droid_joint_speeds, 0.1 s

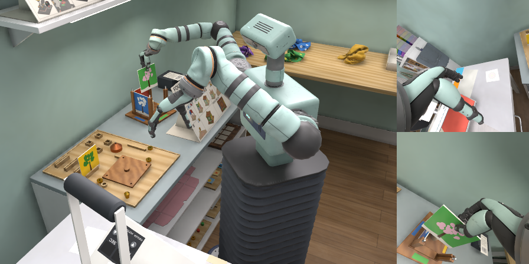R joints 95 120 -94 104 -133 85 -135, 363 -627 295, 0 0 -100, 46 -89 0, 0, tips 12 32 104, 20 43 106, 5 43 105. L joints 114 80 -65 97 131 -113 82, 473 260 510, 0 0 -100, -100 0 0, 81, tips 13 10 103, 18 -89 104, 3 -90 105. Torso joints 307. Base. Camera 671 1049 1036, -27 -79 -55, -95 33 0

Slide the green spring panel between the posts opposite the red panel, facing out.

[-0.05, 0.47, -0.05, 0.31, 0.23, -0.40, -0.31, 1.00, 0.000, 0.000, 0.000, 0.000, 0.000, 0.000, 0.000, 0.000, 0.000, -0.02, -0.03, 0.00, -0.04, -0.02, 0.01, -0.03, 0.00, 0.000, 0.000, 0.000, 0.000, 0.000, 0.000, 0.000, 0.000, 0.000, 0.000, 0.000, 0.000, 0.00]
